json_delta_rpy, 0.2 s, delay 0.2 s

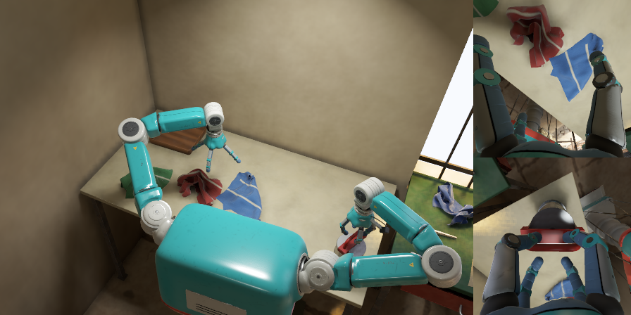R 286 -343 231, 0 0 -100, -27 96 0, 45, tips 0 -29 124, 29 0 123, 0 30 123, -29 0 123. L 449 229 238, 0 0 -100, 100 -2 0, 126, tips 0 73 123, 96 0 109, 0 -73 123, -96 0 109. Base. Camera -667 -269 1460, 66 24 -71, 35 -94 0

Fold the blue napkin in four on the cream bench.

{"right": {"position": {"x": 0.0, "y": 0.7, "z": 11.0}}}
